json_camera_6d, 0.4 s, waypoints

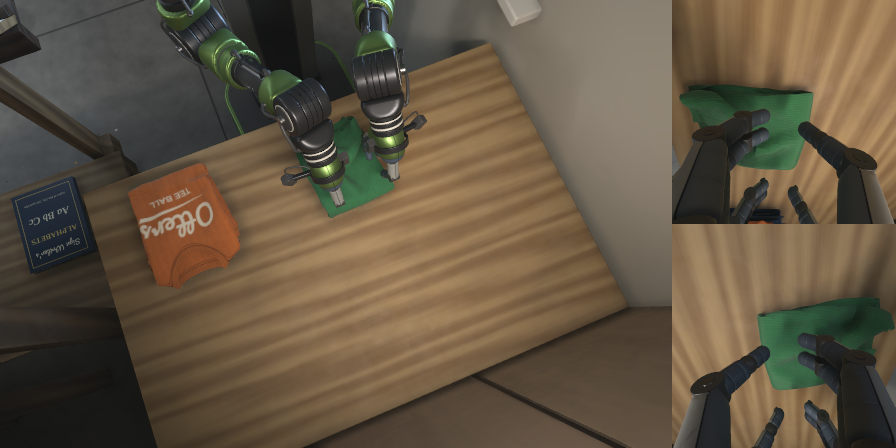R -11 -81 911, 7 21 97, -40 -89 22, 30, tips 0 -24 145, 12 23 147, -12 23 147. L 93 -131 921, -2 25 97, 43 88 -21, 31, tips 0 25 146, 12 -23 147, -12 -24 147. Base. Camera 973, 0 -19 -98
{"right": {"position": [-0.011, -0.081, 0.911], "rotation": [-0.915, 0.404, -0.019, -0.397, -0.890, 0.225], "gripper": 0.030, "thumb": [0.000, -0.024, 0.145], "index": [0.012, 0.023, 0.147], "middle": [-0.012, 0.023, 0.147]}, "left": {"position": [0.093, -0.131, 0.921], "rotation": [0.903, -0.410, 0.128, 0.429, 0.877, -0.215], "gripper": 0.031, "thumb": [0.000, 0.025, 0.146], "index": [0.012, -0.023, 0.147], "middle": [-0.012, -0.024, 0.147]}, "base": [0.000, 0.000, 0.000]}

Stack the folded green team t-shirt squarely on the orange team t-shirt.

{"right": {"position": [0.003, -0.045, 0.931], "rotation": [-0.916, 0.400, -0.039, -0.400, -0.898, 0.181], "gripper": 0.031, "thumb": [0.000, -0.024, 0.145], "index": [0.012, 0.024, 0.147], "middle": [-0.012, 0.022, 0.147]}, "left": {"position": [0.109, -0.096, 0.941], "rotation": [0.902, -0.415, 0.118, 0.430, 0.886, -0.172], "gripper": 0.031, "thumb": [0.000, 0.025, 0.146], "index": [0.012, -0.023, 0.147], "middle": [-0.012, -0.023, 0.147]}, "base": [0.000, 0.000, 0.000]}
